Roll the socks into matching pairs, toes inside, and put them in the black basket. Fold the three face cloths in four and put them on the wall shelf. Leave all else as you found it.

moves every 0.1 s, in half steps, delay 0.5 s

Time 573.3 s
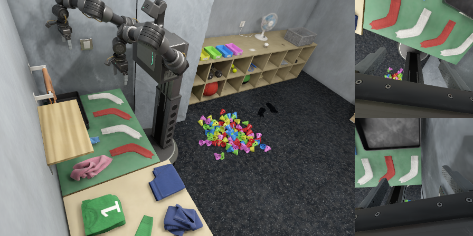C544 R337706605500600500437500578110e395630586 L439709532500600500437500578110e484616492

hold
B500500502
B500500507
B500500515
B500500523
R502498496 B500500530
L504500497 B500500537
B500500544
R503500499 B500500550
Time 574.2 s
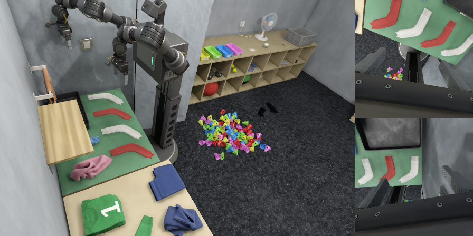C544 R337707604500600500436500577110e395630585 L440709532500600500436500577110e485616492

R503500499 B500500557
B500500562
L503500499 B500500567
R501498498 B500500571
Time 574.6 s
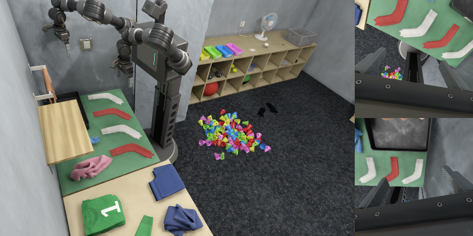C544 R338706588500600500430500571110e398630577 L448709526500600500429500571110e494616491

R501500498 B500500576
B500500579
B500500582
R502498501 B500500584
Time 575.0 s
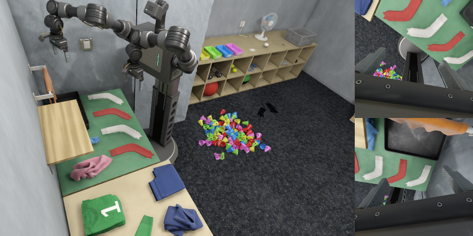C544 R344707562500600500419500558110e405630561 L463709519500600500418500558110e514616492

B500500587
R502498501 B500500587
B500500587
B500500587
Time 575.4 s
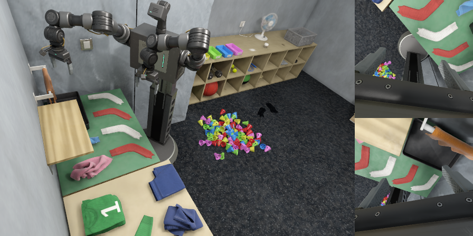C544 R359707529500600500408500538110e417630542 L484709514500600500408500538110e539616499

B500500586
B500500583
B500500580
B500500579
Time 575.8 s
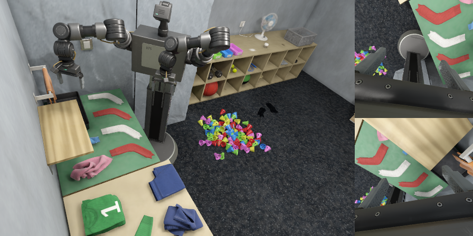C544 R384707496500600500401500514110e437630524 L509709513500600500401500514110e565616512

B500500575
B500500571
B500500565
R497500501 B500500560
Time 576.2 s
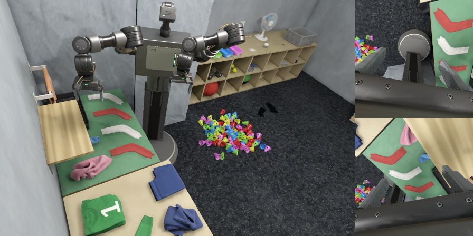C544 R415706472500600500401500489110e460630512 L532709519500600500401500489110e587616532

B500500555
B500500549
R497500501 B500500542
B500500535
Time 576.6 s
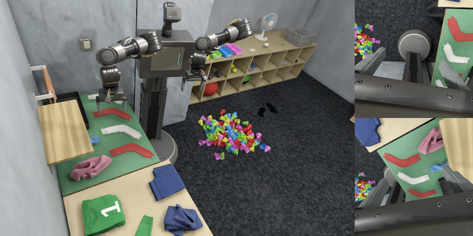C544 R447706458500600500405500468110e483630506 L551709529500600500405500468110e602616554

R497500501 B500500528
B500500521
R496500500 L496500498 B500500513
B501500506
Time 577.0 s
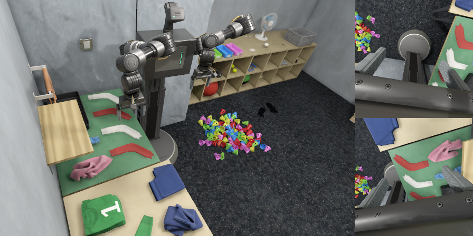C544 R471706452500600500411500454110e500630505 L563709538500600500411500454110e610616572

B508500501
B521500500
B536500500
B548500500
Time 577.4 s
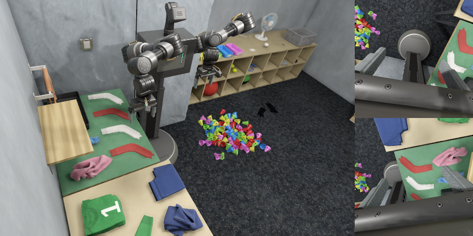C544 R483706450500600500415500447110e509630505 L568709543500600500415500447110e613616582

B555500500
B554500500
B547500500
B534500500
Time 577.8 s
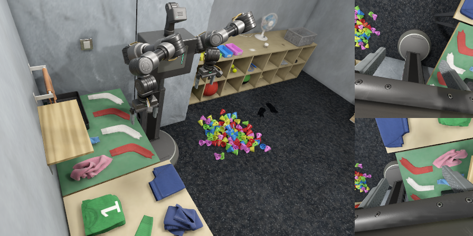C544 R485706448500600499415500447110e512630502 L569708542500600499416500446110e615616580

B517500500
hold
hold
hold
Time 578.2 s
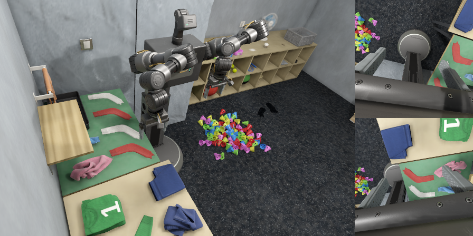C544 R499707426500600500416500446110e523630484 L584710519500600500416500446110e626616562

L501500498
hold
hold
hold
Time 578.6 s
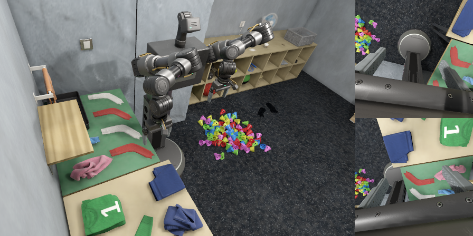C544 R502707421500600500416500447110e528630477 L587709514500600500416500446110e631616554

hold
hold
hold
hold
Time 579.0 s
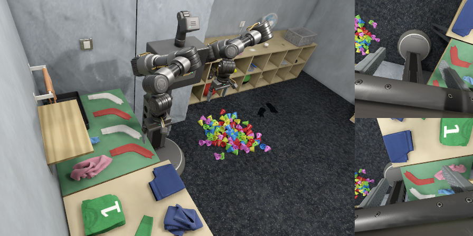C544 R502707421500600500416500447110e528630477 L586709514500600500416500446110e631616554

R503504493
R505510480496500500500
R508520460490500498500
R514534432482500496500
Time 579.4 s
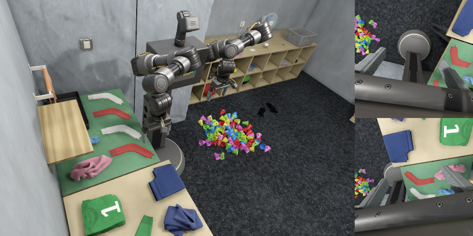C544 R502706422500600500416500447110e528630477 L586709515500600500416500446110e631616554

R523548403477500493500
R533560376471498491500
R546572358465496486500
R559580349458494481500
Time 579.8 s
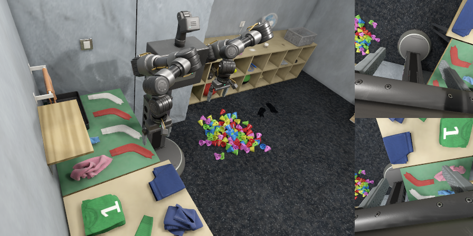C544 R503708419500600498415499447110e528631476 L586709515500600500416500446110e631616554

R574586345455490473500
R590584350453486467500e481606442
R603582360453482458500e476618447
R610576382454478452500e471620453
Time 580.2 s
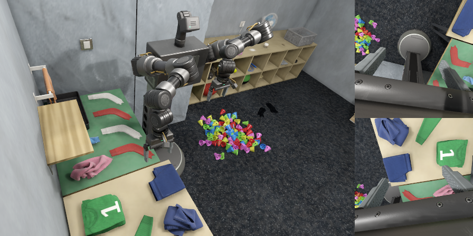C544 R508718399505598482416495446110e527638469 L586709515500600500416500446110e631616554

R613568405455474446500e462620458
R609554436458472443500e460618468
R602542466462470440500e456618475
R587528492466470440500e452616484
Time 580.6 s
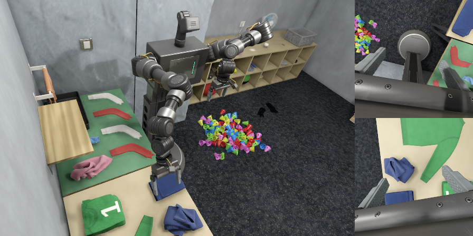C544 R523734369525587457419494442110e523656457 L586709515500600500416500446110e631616554

R573516514470468442500e448608489
R555506532473468445500e450594494
R540500543477470450500e453586500
R525494547481474456500
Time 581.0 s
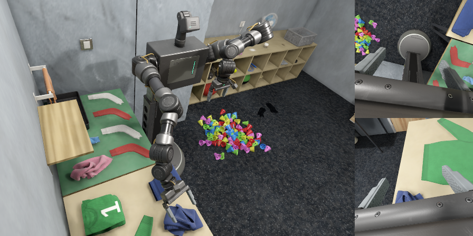C544 R545747352560557444430504429110e516679448 L586709515500600500416500446110e631616554

R512492545486478465500
R504494539489482473500
R500496529493488481500
R500498515498494490500
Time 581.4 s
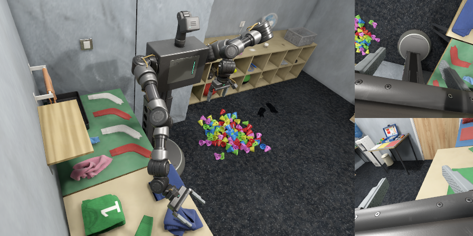C544 R559751355586519452450512414110e506700446 L586709515500600500416500446110e631616554

hold
R501500503
hold
hold
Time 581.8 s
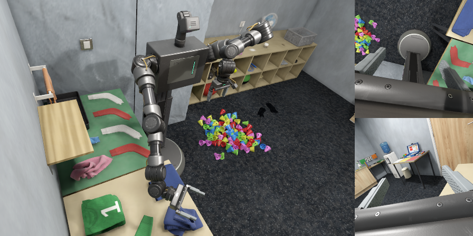C544 R561750363593495465466513407110e498712446 L586709515500600500416500446110e631616554

hold
hold
R500500500497498501500
R500502500496498505500
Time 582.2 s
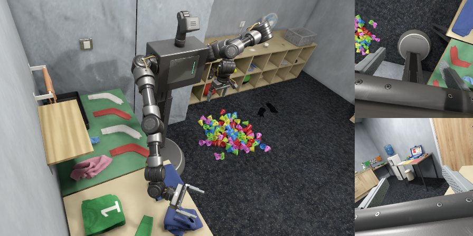C544 R561749364594492466467514407110e497714447 L586709515500600500416500446110e631616554

R499504502497498507500e506498501
R499504502496498509500e511494501
R499506502495496511500
R499508502491496514500
R499510502491494515500e506496501
R500510500490494517500
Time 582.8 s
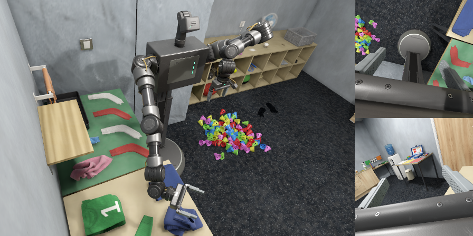C544 R561750364594492467468512406110e496715447 L586709515500600500416500446110e631616554

R500510500489494519500
R499510502488492521500
R499510502486490525500e506494501
R499512502486490526500
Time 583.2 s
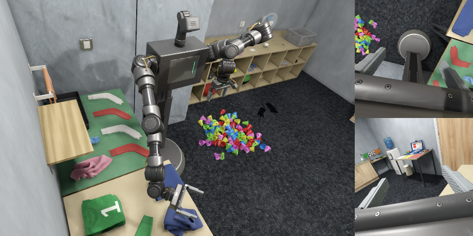C544 R561751365595498469469506405110e497714447 L586709515500600500416500446110e631616554

R499512502483490527500
R498512499480488528500
R498510499479488530500e509492500
R498510499480486533500e516492503
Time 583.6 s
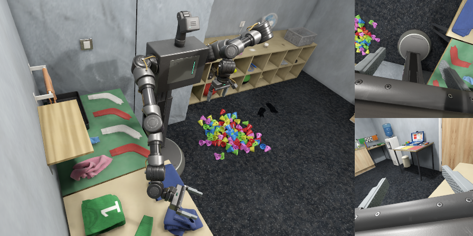C544 R561753365596508473474495404110e498713446 L586709515500600500416500446110e631616554

R502508501479486535500
R502508501477484536500
R504506500475482535500e512490503
R503504499474480537500
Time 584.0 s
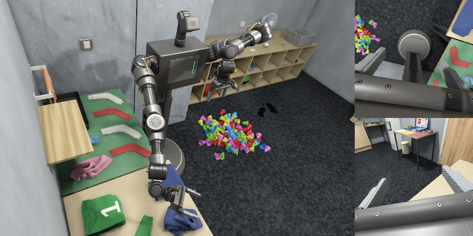C544 R561755365595524479484480403110e499711446 L586709515500600500416500446110e631616554

R503504499473480538500
R504502500473480538500e521490503
R508502502473478538500
R510502502472476540500e518494508
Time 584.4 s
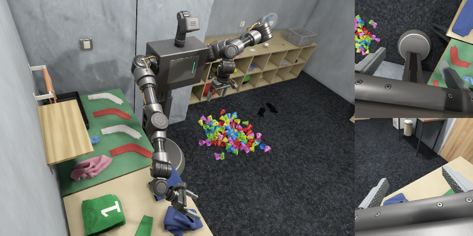C544 R561757365589543483500464407110e502709447 L586709515500600500416500446110e631616554

R512500503472476542500e522496506
R513502506472474542500e524498509
R514498504472472542500e522492510
R515500507471472544500e524494509
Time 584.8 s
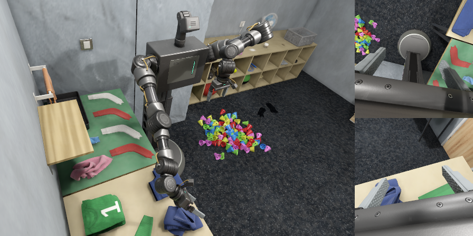C544 R561758365578561485523451416110e504707447 L586709515500600500416500446110e631616554

R516500508471472544500e524496511
R519502511471470544500
R517504510471468544500
R518504513473468545500
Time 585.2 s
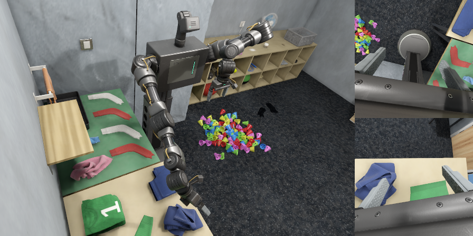C544 R564759365560578484552447433110e508706448 L586709515500600500416500446110e631616554

R518506513473468545500e521498512
R517506515473468545500e522502510
R514508513474470545500e519502516
R513510515474470545500e524504515
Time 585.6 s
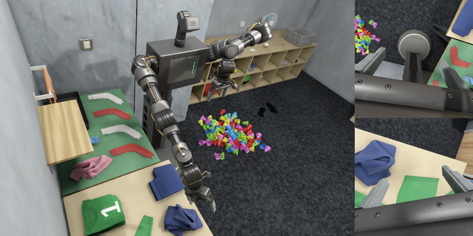C544 R567759367538589477578455457110e513705450 L586709515500600500416500446110e631616554

R511510514474470545500e522506515
R511510514477468544500e518506517
R508512515477470544500e519510516
R505512513477470544500e517510515
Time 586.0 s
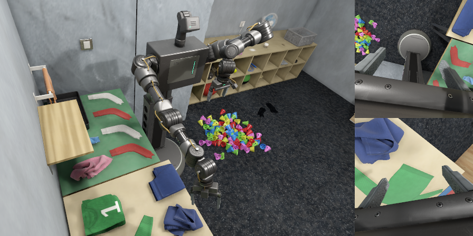C544 R570760369516592465596477483110e518705453 L586709515500600500416500446110e631616554

R503512512477472544500e519510516
R502510510479472545500e518510517
R500510509479474545500e514510518
R498506508480476544500e508512515
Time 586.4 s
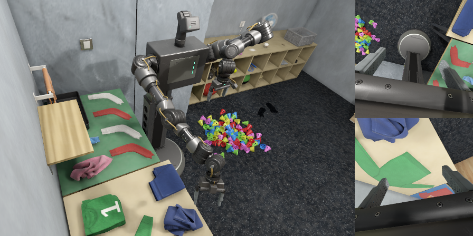C544 R573761372499588452600503503110e522706456 L586709515500600500416500446110e631616554

R495506506479476541500e510512511
R494506504479478541500e509510513
R493504501481478540500
R493502501482480538500e509512513
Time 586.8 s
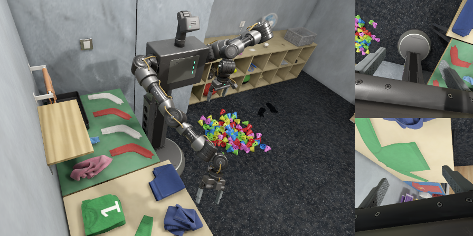C544 R574764375483574435589539521110e526708460 L586709515500600500416500446110e631616554

R491500500482482538500
R491496500481484535500e507508510
R494496499481484535500e503508508
R493492497483484532500e507512510
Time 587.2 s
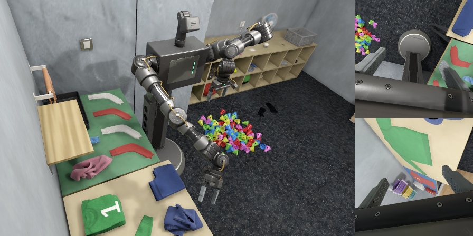C544 R573766376475557422569567527110e528710462 L586709515500600500416500446110e631616554

R493492497485486533500e505510509
R493490497485488528500e502506505
R495492497486488526500e500510504
R495490496486490525500e502508505
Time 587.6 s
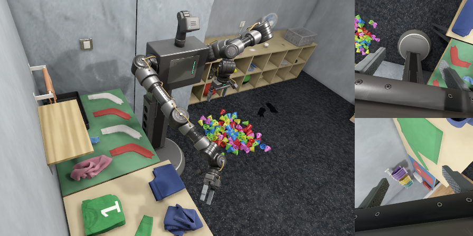C544 R571766376473540412546585525110e529713465 L586709515500600500416500446110e631616554

R495490496486490525500e505508509
R496490498488492521500
R496490498489492519500
R496490498490494517500
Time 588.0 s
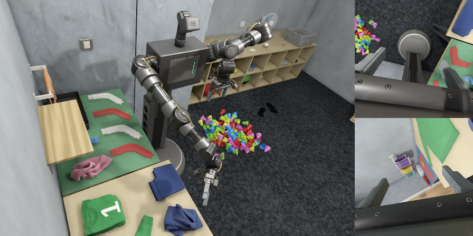C544 R570764375475524406523596518110e530714466 L586709515500600500416500446110e631616554

R495490496491494515500e501504503
R499492497494496513500
R499494497496496509500
R500494500497498507500
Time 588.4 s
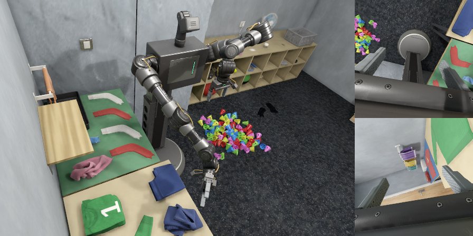C544 R569762374479511403506599510110e531716467 L586709515500600500416500446110e631616554

R498496499496498505500
hold
R498500499499500502500
hold
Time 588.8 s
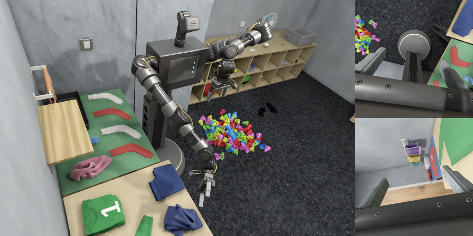C544 R569761374483503402495600504110e531717468 L586709515500600500416500446110e631616554

hold
hold
R504502502501498498500
R513506501505494498500
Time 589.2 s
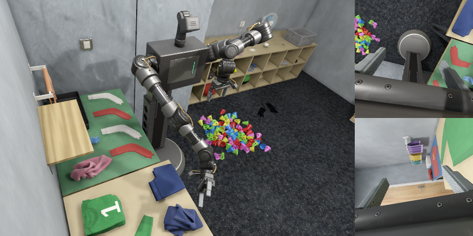C544 R569760374484500401491600501110e530717467 L586709515500600500416500446110e631616554

R527510504514490498500
R542516509523484498500
R556522517530478496500
R569528528537474497500e499456479
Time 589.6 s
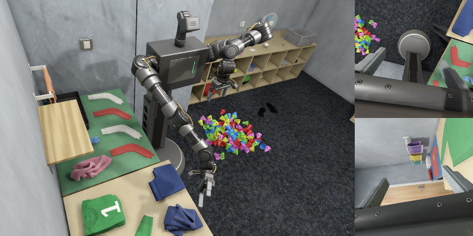C544 R569760374484500401491600501110e530717468 L586709515500600500416500446110e631616554

R575528544543470498500e500450480
R579528563549466499500e495436473
R573524585555464501500e487428467
R563522607557462505500e484424468
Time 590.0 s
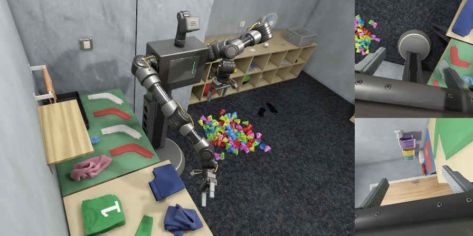C544 R575762375492511401492599512110e530714465 L586709515500600500416500446110e631616554

R547512626560462508500e482420472
R525506644560462513500e476416471
R503496658560462517500e475412477
R478486662558464523500e474412481
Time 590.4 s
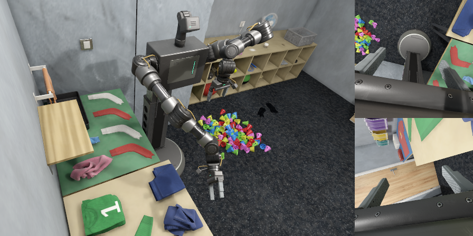C544 R590768385513540409488591539110e529704461 L586709515500600500416500446110e631616554

R454478660554466527500e474416486
R434472655550470530500e472422489
R420466639543474531500e471430491
R409464623536476532500e477432498
